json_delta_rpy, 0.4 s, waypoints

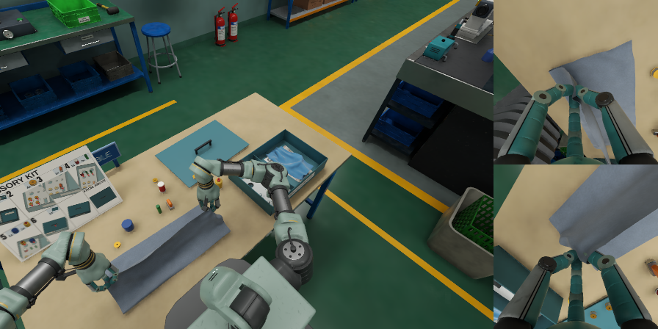R 447 -232 113, -17 1 -99, 94 29 -16, 0, tips 0 -4 148, 9 4 149, -5 5 149. L 463 211 114, -17 -1 -98, 98 11 -17, 1, tips 0 5 148, 8 -7 147, -8 -7 148. Base. Camera -11 76 1062, 43 -47 -77, -69 -72 5

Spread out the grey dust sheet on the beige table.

{"right": {"position": {"x": 22.6, "y": -0.1, "z": -19.1}, "rotation": {"roll": -1.2, "pitch": 5.4, "yaw": -7.2}, "grip": 0.06, "thumb": {"thumb_x": 0.0, "thumb_y": 14.4, "thumb_z": -8.0}, "index": {"index_x": -19.3, "index_y": -10.3, "index_z": -12.9}, "middle": {"middle_x": 18.1, "middle_y": -12.1, "middle_z": -12.6}}, "left": {"position": {"x": 24.9, "y": 1.6, "z": -20.4}, "rotation": {"roll": -0.1, "pitch": 5.1, "yaw": 2.5}, "thumb": {"thumb_x": 0.0, "thumb_y": -15.0, "thumb_z": -8.2}, "index": {"index_x": -15.2, "index_y": 10.8, "index_z": -10.1}, "middle": {"middle_x": 15.1, "middle_y": 11.4, "middle_z": -10.1}}, "base": {"forward": 0.2, "left": 0.0, "turn_left": 0.0}}
